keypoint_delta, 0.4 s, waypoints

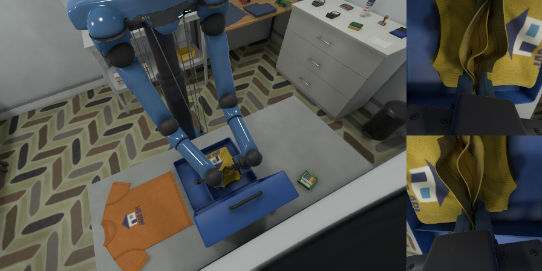R -8 958 364, 2 93 36, 40 33 -86, 9. L 98 957 414, -29 93 22, -41 -32 85, 11. Base. Camera 1823, -6 83 55, 100 8 0

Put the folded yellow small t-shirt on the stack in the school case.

R502504503501501496498498504 L502504502502501497497498506 B500500500
